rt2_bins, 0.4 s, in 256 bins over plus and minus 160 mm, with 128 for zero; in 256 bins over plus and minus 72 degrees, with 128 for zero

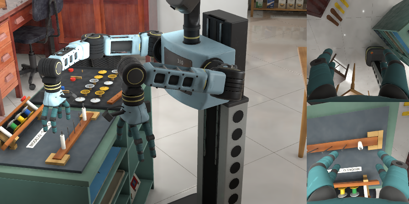R 582 -110 135, 0 -1 -100, 75 66 0, 89, tips 18 -52 131, 19 53 131, -19 53 132, -19 -53 132. L 519 404 276, 0 0 -100, 0 -100 0, 112, tips 19 66 131, 19 -66 131, -19 -66 131, -19 66 131. Base. Camera 1031 1414 947, -45 -78 -43, -86 50 -2

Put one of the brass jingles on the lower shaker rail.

0 89 84 131 128 128 105 148 128 143 113 128 113 113 128 115 116 128 140 116 128 128 128 128 128 128 0 128 128 128 128 128 128 128 128 128 128 128 128 128 128 128
